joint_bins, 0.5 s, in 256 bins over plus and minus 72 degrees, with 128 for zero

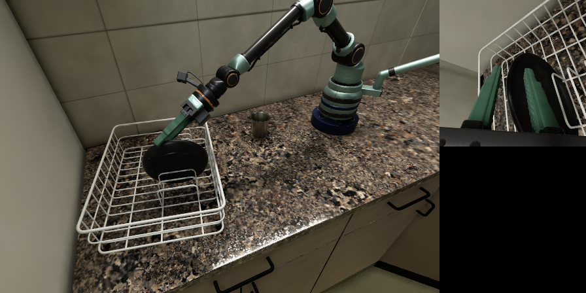R joints 33 47 74 1 -128, 597 -391 199, 71 -46 -53, -69 -28 -67, 32. Camera 933 -43 536, -69 -38 -62, -45 89 -4

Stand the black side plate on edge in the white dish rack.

130 119 135 130 128 110
